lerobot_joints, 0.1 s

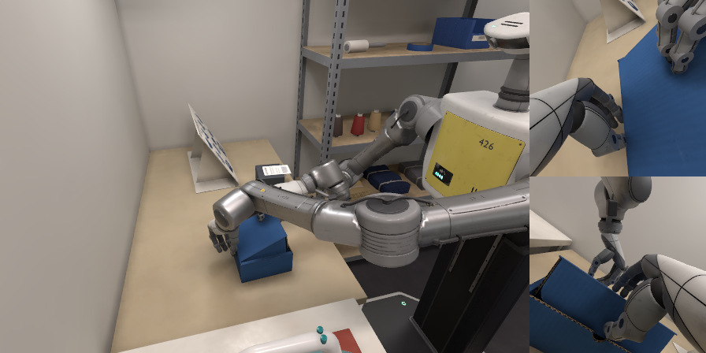R joints 13 34 -38 130 -15 -72 53, 584 -187 114, 50 2 -87, 86 4 50, 52, tips 13 16 134, 25 84 136, 6 84 135, -11 85 131. L joints 84 12 -84 57 100 -47 -12, 721 -142 64, -9 7 -99, -36 93 9, 17, tips 16 -34 134, 25 -67 135, 7 -67 135, -11 -67 131. Torso joints 706. Base. Camera 774 509 700, -21 -83 -51, -97 24 0
{"right_j1.pos": 13.3, "right_j2.pos": 33.7, "right_j3.pos": -37.6, "right_j4.pos": 130.4, "right_j5.pos": -15.5, "right_j6.pos": -71.6, "right_j7.pos": 53.1, "right_grip.pos": 50, "right_thumb_x.pos": 12.9, "right_thumb_y.pos": 16.2, "right_thumb_z.pos": 134.1, "right_index_x.pos": 25.3, "right_index_y.pos": 84.1, "right_index_z.pos": 135.7, "right_middle_x.pos": 6.1, "right_middle_y.pos": 83.8, "right_middle_z.pos": 135.4, "right_ring_x.pos": -11.3, "right_ring_y.pos": 84.7, "right_ring_z.pos": 131.1, "left_j1.pos": 84.4, "left_j2.pos": 12.3, "left_j3.pos": -83.8, "left_j4.pos": 56.6, "left_j5.pos": 99.7, "left_j6.pos": -46.6, "left_j7.pos": -12.1, "left_grip.pos": 17, "left_thumb_x.pos": 15.8, "left_thumb_y.pos": -33.6, "left_thumb_z.pos": 134.2, "left_index_x.pos": 24.8, "left_index_y.pos": -67.1, "left_index_z.pos": 135.4, "left_middle_x.pos": 6.5, "left_middle_y.pos": -67.1, "left_middle_z.pos": 135.1, "left_ring_x.pos": -11.4, "left_ring_y.pos": -67.3, "left_ring_z.pos": 131.2, "t1.pos": 705.6, "forward.pos": 0.0, "left.pos": 0.0, "turn_left.pos": 0.0}

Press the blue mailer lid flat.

{"right_j1.pos": 12.0, "right_j2.pos": 33.3, "right_j3.pos": -37.8, "right_j4.pos": 129.5, "right_j5.pos": -18.3, "right_j6.pos": -68.9, "right_j7.pos": 53.7, "right_grip.pos": 46, "right_thumb_x.pos": 13.8, "right_thumb_y.pos": 20.2, "right_thumb_z.pos": 134.1, "right_index_x.pos": 25.3, "right_index_y.pos": 83.7, "right_index_z.pos": 135.8, "right_middle_x.pos": 6.1, "right_middle_y.pos": 83.7, "right_middle_z.pos": 135.4, "right_ring_x.pos": -11.3, "right_ring_y.pos": 84.2, "right_ring_z.pos": 131.1, "left_j1.pos": 84.4, "left_j2.pos": 12.2, "left_j3.pos": -83.8, "left_j4.pos": 56.4, "left_j5.pos": 99.8, "left_j6.pos": -46.8, "left_j7.pos": -12.1, "left_grip.pos": 17, "left_thumb_x.pos": 15.9, "left_thumb_y.pos": -33.4, "left_thumb_z.pos": 134.3, "left_index_x.pos": 24.9, "left_index_y.pos": -67.6, "left_index_z.pos": 135.4, "left_middle_x.pos": 6.5, "left_middle_y.pos": -67.6, "left_middle_z.pos": 134.7, "left_ring_x.pos": -12.1, "left_ring_y.pos": -67.9, "left_ring_z.pos": 131.2, "t1.pos": 705.6, "forward.pos": 0.0, "left.pos": 0.0, "turn_left.pos": 0.0}
